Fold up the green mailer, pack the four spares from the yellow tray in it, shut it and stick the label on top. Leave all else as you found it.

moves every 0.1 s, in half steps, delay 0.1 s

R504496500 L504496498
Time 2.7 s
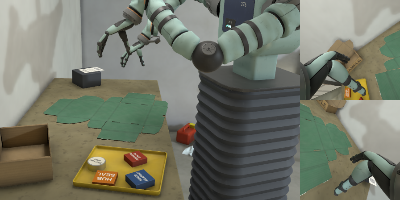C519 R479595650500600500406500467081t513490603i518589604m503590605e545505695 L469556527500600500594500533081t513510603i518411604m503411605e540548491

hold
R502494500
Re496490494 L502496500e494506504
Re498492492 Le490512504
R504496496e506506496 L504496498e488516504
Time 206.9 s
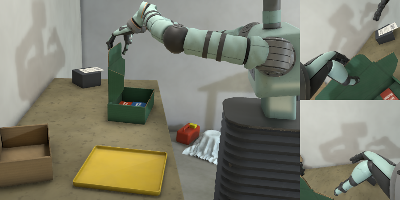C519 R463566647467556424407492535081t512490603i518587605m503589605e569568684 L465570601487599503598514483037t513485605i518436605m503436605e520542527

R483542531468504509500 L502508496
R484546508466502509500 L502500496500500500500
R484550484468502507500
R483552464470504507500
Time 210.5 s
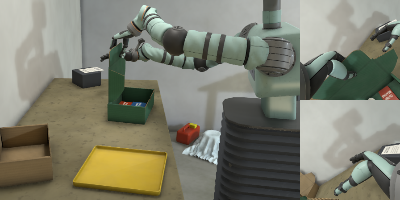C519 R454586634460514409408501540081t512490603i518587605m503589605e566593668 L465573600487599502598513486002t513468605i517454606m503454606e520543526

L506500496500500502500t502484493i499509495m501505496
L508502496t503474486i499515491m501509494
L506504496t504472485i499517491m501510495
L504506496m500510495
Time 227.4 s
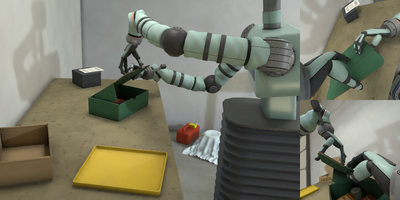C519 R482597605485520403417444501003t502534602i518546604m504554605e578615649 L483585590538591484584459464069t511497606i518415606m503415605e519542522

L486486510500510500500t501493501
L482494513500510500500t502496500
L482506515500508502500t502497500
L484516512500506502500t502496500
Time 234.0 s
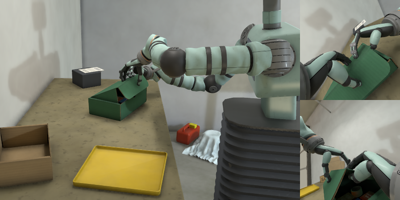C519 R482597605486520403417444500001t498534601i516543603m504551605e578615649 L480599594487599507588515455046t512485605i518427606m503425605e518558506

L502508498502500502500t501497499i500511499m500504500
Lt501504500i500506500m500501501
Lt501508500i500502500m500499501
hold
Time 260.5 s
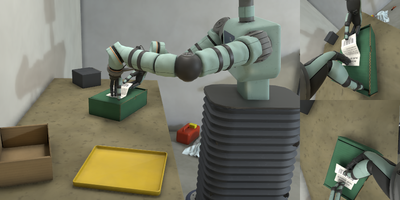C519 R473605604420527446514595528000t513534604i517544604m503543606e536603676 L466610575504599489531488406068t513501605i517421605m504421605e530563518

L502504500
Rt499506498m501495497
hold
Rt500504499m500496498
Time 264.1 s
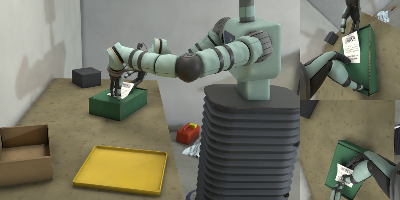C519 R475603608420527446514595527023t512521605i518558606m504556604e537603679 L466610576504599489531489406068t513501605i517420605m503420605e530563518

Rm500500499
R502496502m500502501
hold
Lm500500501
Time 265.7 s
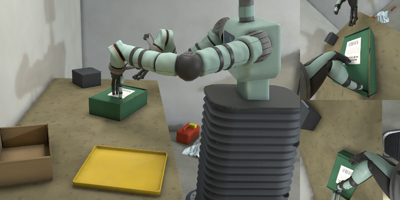C519 R482593623420527446514595527067t513499605i518579606m504579605e538603688 L468608576504599489531488406068t513501605i517421605m504420606e530561517

R515466526 L508510516
R510478516e494490510 L504512506
R504488508e498498500 L502508500
R502494502 L502506498
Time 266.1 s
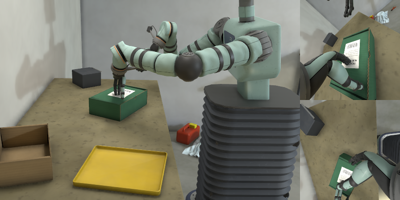C519 R485585629420527446514595527067t513499605i518579606m504579605e536599693 L469610579504599489531488406068t513501605i517421605m504421605e530563517

Lm499500500
L502504498
L502496498
L502490500
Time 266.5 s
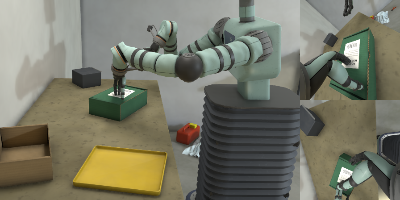C519 R485585629420527446514595528067t513499605i518579606m504579605e536599693 L469610579504599489531489406068t513501605i517421605m503421605e530563517

L508484512
L515484522
L517492526
L515500526
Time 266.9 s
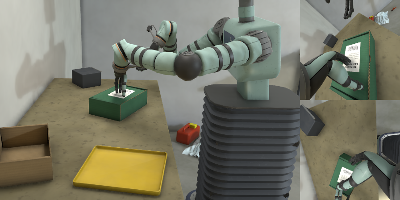C519 R485585629420527446514595528067t513499605i518579606m504579605e536599693 L471608582504599489531488406068t513501605i517421605m503421605e530562518

L508508516
L504514504
L502510500
L502504500m501500500
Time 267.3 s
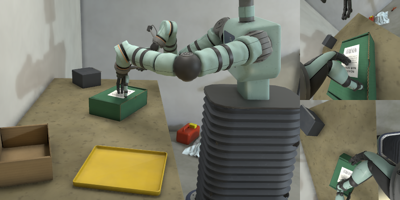C519 R485585629420527446514595528067t513499605i518579606m504579605e536599693 L472610585504599489531488406068t513501605i517421605m503421605e529563519

hold
hold
L502496500m501499501
L504488502
L510484512
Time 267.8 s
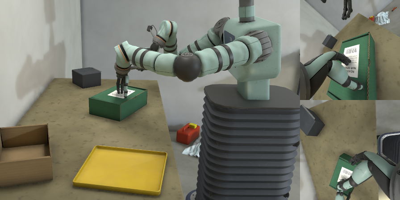C519 R485585629420527446514595528067t513499605i518579606m504579605e536599693 L472610585504599489531488406068t513501605i517421605m504421605e529563519

L517484524
L517492528m499500500
L515502526e494498512
L508510516
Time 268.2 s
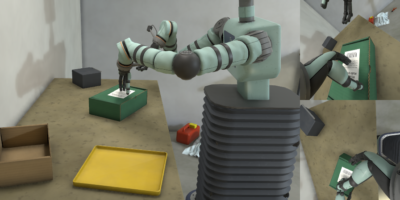C519 R485585629420527446514595528067t513499605i518579606m504579605e536599693 L474608589504599488531488406068t513501605i517421605m504420605e529562520

L504512504
L502508500
L502504498
L502504498
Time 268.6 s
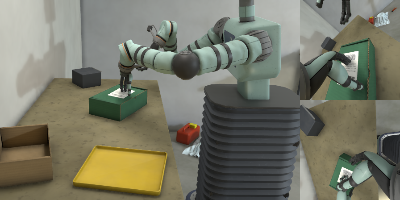C519 R485585629420527446514595528067t513499605i518579606m504579605e536599693 L475610591504599489531488406068t513501605i517421605m503420605e528562521

Lm501500500
L502496498
L502490500
L508484512m500501501
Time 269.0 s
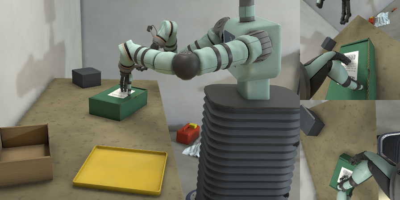C519 R485585629420527446514595528067t513499605i518579606m504579605e536599693 L475610591504599489531488406068t513501605i517421605m504420605e528562520

L515484524
L517492526
L515502524
L508508514
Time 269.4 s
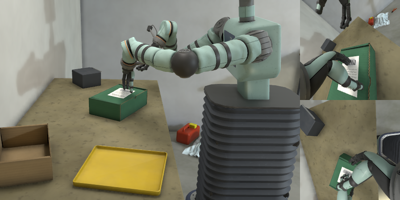C519 R485585629420527446514595528067t513499605i518579606m504579605e536599693 L478608596504599488531488406068t513501605i517421605m504421606e527561522

L504512504
L502510500
Lm500499500
hold
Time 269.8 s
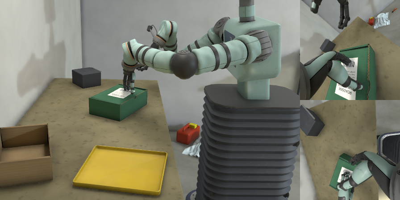C519 R485585629420527446514595528067t513499605i518579606m504579605e536599693 L478610597504599489531488406067t513501605i517421605m503422605e527562523

hold
L502496500
L502490500m500498500
L502482500m500498500
L502476498m500499500
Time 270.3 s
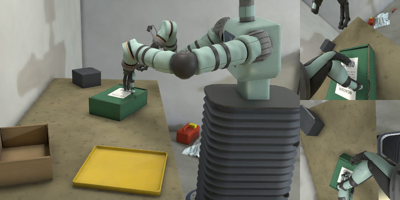C519 R485585629420527446514595528067t513499605i518579606m504579605e536599693 L478609597504599489531488406068t513501605i517421605m504420605e527561523

L502470486m500501500
L497462472m500501500
L491454452
L484452434
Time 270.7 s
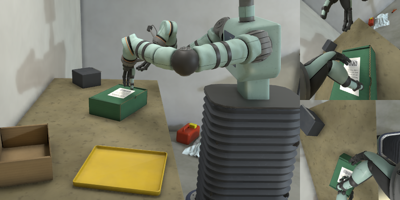C519 R485585629420527446514595528067t513499605i518579606m504579605e536599693 L477604594504599489531488406068t513501605i517421605m504420605e528558521

L482456420
L481456412
L479456409
L479458409
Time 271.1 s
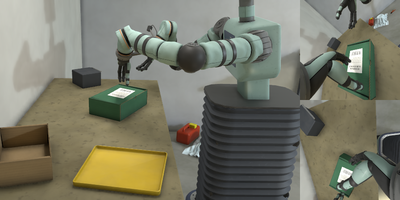C519 R485585629420527446514595528067t513499605i518579606m504579605e536599693 L473594577504599489531488406068t513501605i517421605m504421605e532553513

L482462418
L484466430
L491474450
L495482470
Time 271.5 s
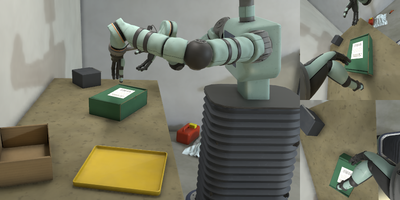C519 R485585629420527446514595528067t513499605i518579606m504579605e536599693 L469586559504599489531488406068t513501605i517421605m504421605e536550508

L498490486
hold
hold
hold
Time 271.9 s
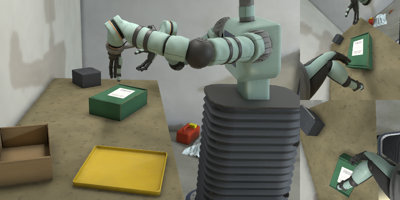C519 R485585629420527446514595528067t513499605i518579606m504579605e536599693 L467584554504599489531488406068t513501605i517421605m504421605e536549507

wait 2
L502496506
hold
L502498504
hold
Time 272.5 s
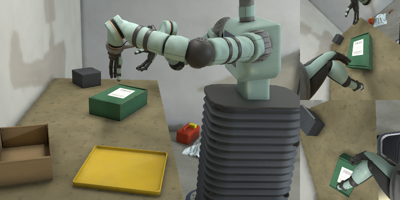C519 R485585629420527446514595528067t513499605i518579606m504579605e536599693 L467584555504599489531488406068t513501605i517421605m504421605e536549508

hold
hold
hold
hold
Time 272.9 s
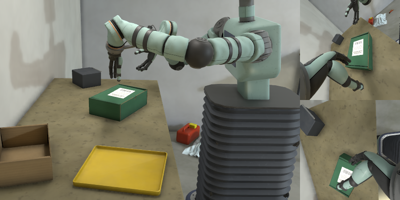C519 R485585629420527446514595528067t513499605i518579606m504579605e536599693 L467584555504599489531488406068t513501605i517421605m504421605e536549508

hold
hold
hold
hold
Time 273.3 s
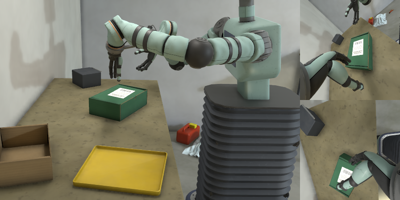C519 R485585629420527446514595528067t513499605i518579606m504579605e536599693 L467584555504599489531488406068t513501605i517421605m504421605e536549508

done
